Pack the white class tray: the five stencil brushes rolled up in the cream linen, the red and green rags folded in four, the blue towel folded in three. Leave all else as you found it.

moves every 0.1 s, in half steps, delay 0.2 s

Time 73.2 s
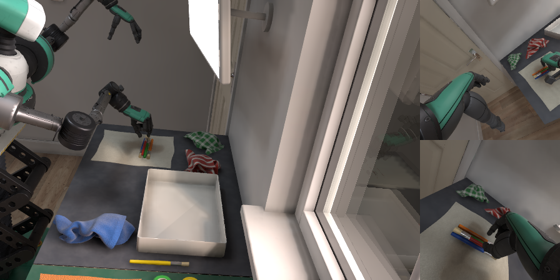C526 R454690622518598500598482500008t515531624i515564626m506543574r490540566l479539560e413651536 L419612687501600500400501495096t515512623i521394624m504394625r487393622l472396602e341626703

R509476443501516506500e510490465
R512476431501518506500e509494456
R513476424501520506500e507494448
R514478415500522509500e506496445
R516480409500522509500e501498440
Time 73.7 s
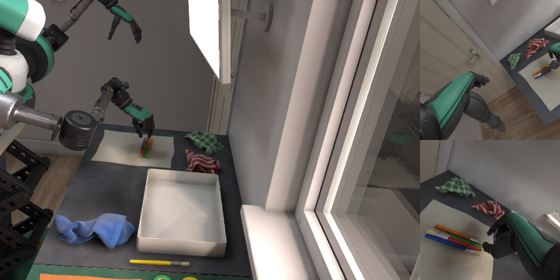C526 R456684607513599499598486486008t515531624i515564626m506543574r490540566l479539560e416646528 L419612687501600500400501495096t515512623i521394624m504394625r487393622l472396602e341626703

R516482405502522508500e497498435
R517484402502524508500e494498434
R517484402502524508500e492498435
R517486402502524508500e489498437
R516490405502524505500e488498440
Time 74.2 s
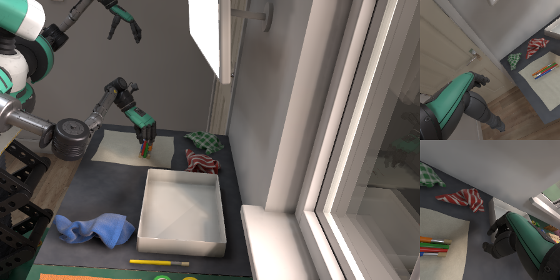C526 R460679582506600498593494465008t515531624i515564626m506543574r490540566l479539560e416646511 L419612687501600500400501495096t515512623i521394624m504394625r487393622l472396602e340625703

R517492411502522505500
R516496414501520506500
R515496418502520505500
R514500421502522505500
R515500418502522504500e480494456
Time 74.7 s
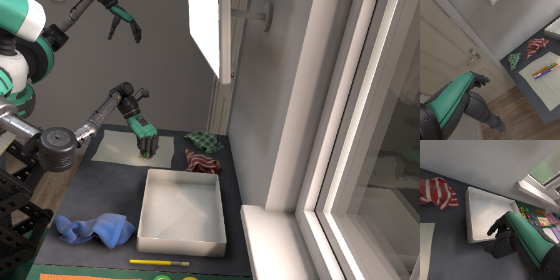C526 R465677558500600500584500446008t515531624i515564626m506543574r490540566l479539560e412645494 L419612687501600500400501495096t515512623i521394624m504394625r487393622l472396602e341626703

R517500413502522504500e477490455
R518498410502524504500e476492458
R518500408503524503500e477496460
R519502408503524503500e478496462
R520500405503526503500e478494466
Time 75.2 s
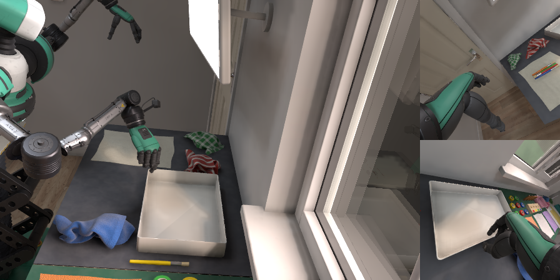C526 R469677535497600503571505430008t515531624i515564626m506543574r490540566l479539560e407644482 L419612687501600500400501495096t515512623i521394624m504394625r487393622l472396602e340625703

R520498405503526503500e477492469
R519500406503524503500e479490472
R518502408503524503500
R519500412503524503500
R518502415501524502500
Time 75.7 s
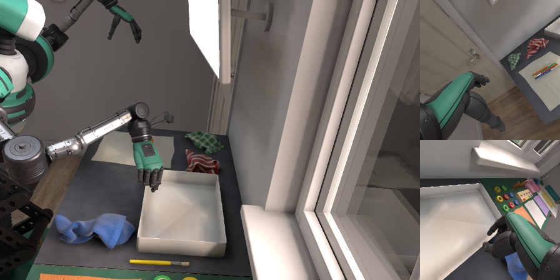C526 R475677510495600509552510415008t515531624i515564626m506543574r490540566l479539560e400643473 L419612687501600500400501495096t515512623i521394624m504394625r487393622l472396602e340626703

R519500417503522501500
R516500420503522501500
R516500425503520501500
R515500432503520501500
R513502437503518501500e501488497
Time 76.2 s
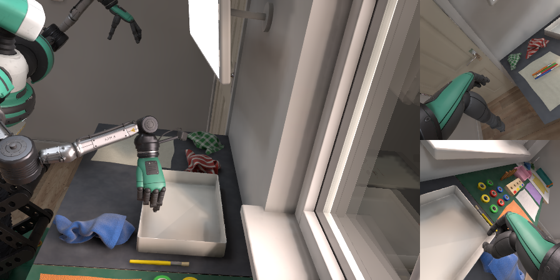C526 R480678488495599513533514406008t515531624i515564626m506543574r490540566l479539560e397641469 L419612687501600500400501495096t515512623i521394624m504394625r487393622l472396602e340626703

R513502446502516499500
R513500450502514499500
R510502460503512501500
R510502469502510499500
R507506477502508499500
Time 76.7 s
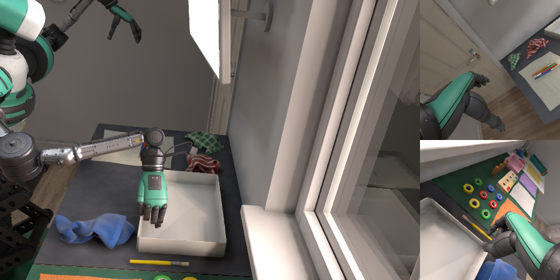C526 R484678472497599516518517403008t515531624i515564626m506543574r490540566l479539560e398639469 L419612687501600500400501495096t515512623i521394624m504394625r487393622l472396602e340626703

R506510480502506499500
R505518482502506499500
R506524484500506500500
R505528487500504500500
R506530489503504501500
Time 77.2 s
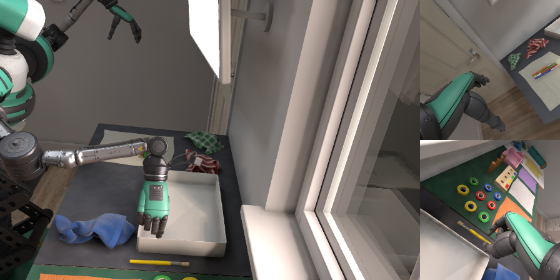C526 R486681466498598519511519402008t515531624i515564626m506543574r490540566l479539560e399639471 L419612687501600500400501495096t515512623i521394624m504394625r487393622l472396602e340626703

R504532489503504501500
R502530490502504499500
R503526492
R503518492500502500500
R500510496500502500500
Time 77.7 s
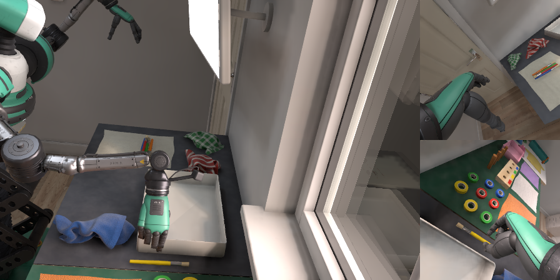C526 R487689463498598521507521402008t515531624i515564626m506543574r490540566l479539560e400642473 L419612687501600500400501495096t515512623i521394624m504394625r487393622l472396602e340626703

hold
R500500500
hold
R501502502
R503510501
R503522501
R502530499
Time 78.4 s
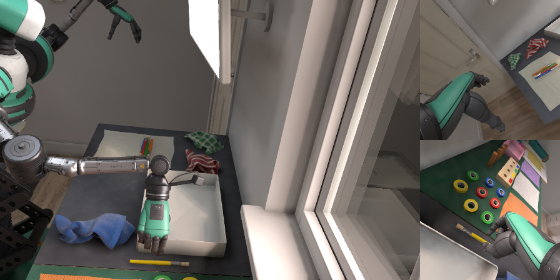C526 R488692463499598521507521402008t515531624i515564626m506543574r490540566l479539560e401642473 L419612687501600500400501495096t515512623i521394624m504394625r487393622l472396602e340626703

R502532499
R503528501
R503524501500498500500
R502520499
R500514500
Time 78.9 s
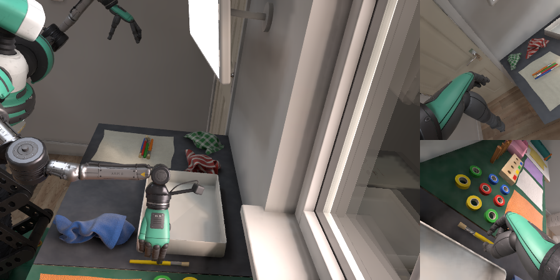C526 R489699463499598521506521402008t515531624i515564626m506543574r490540566l479539560e401645475 L419612687501600500400501495096t515512623i521394624m504394625r487393622l472396602e340626703

R500510500
R500508500
R500506500
R497506499
hold
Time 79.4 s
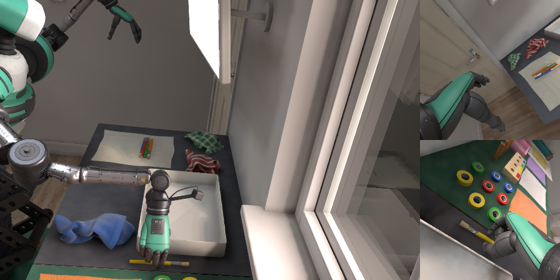C526 R489703463498598521507521402008t515531624i515564626m506543574r490540566l479539560e402646476 L419612687501600500400501495096t515512623i521394624m504394625r487393622l472396602e340626703

hold
hold
Rt500504500i500495500
hold
Rt500504500i501495500
R501504502t500504500i501495500
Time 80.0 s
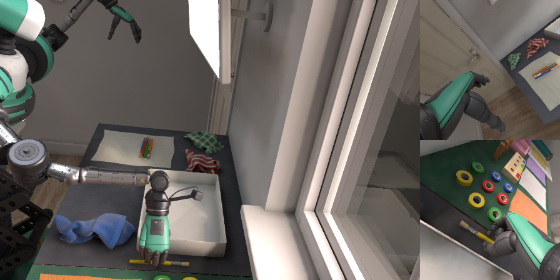C526 R489703463499598520507520402005t515532624i515561626m506543574r490540566l479539560e401647476 L419612687501600500400501495096t515512623i521394624m504394625r487393622l472396602e340626703

Rt500502500i501495500
Rt500503499i500497499l500500499
Rt501507497i501494497m500500497r500500497l500500498
Rl501500497
Rt501509498i501493498m500500497r500500497
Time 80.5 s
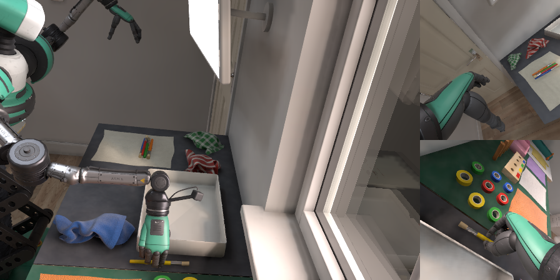C526 R489704463499598520507520402001t515534624i516556626m506543574r490540566l479539559e401647476 L419612687501600500400501495096t515512623i521394624m504394625r487393622l472396602e340626703

Rm500500497r500500497l501500497
Rm500500497
Rm500500497r500501497l500500498
hold
R498500501m500500497r499501498l500501499
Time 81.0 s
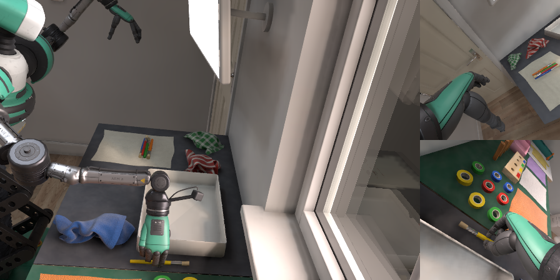C526 R489704463499598521507521402000t515536624i516556626m506544569r491540561l479539555e402647476 L419612687501600500400501495096t515512623i521394624m504394625r487393622l472396602e340625703

R500494500
R499488498
R499480498i501492498r500501499l500501499
R499478498
R500474500t500505498i501495498m500501499r500501499l500501499
